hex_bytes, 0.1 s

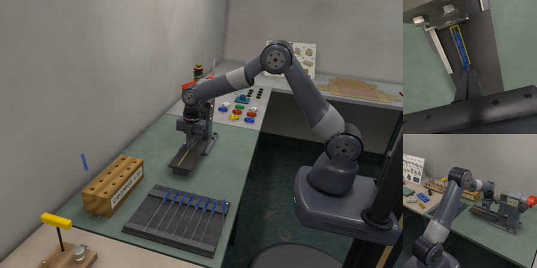R -9 602 1049, 0 100 1, 96 0 -29, 1. Base. Camera 660, 3 46 89, 100 -6 0

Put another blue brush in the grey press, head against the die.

8268017FE800800800FFF800800800
